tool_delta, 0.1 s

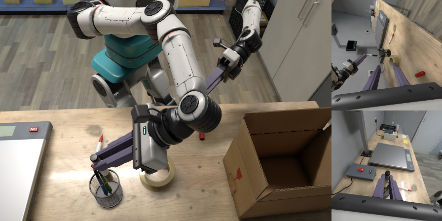R -125 503 236, -76 65 -7, -10 -1 100, 15. L 120 577 490, -67 36 -64, 14 92 37, 44. Camera 748, 3 80 60, 100 -4 0

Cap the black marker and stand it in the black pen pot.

R499488505501512500485 L499497496500500500500
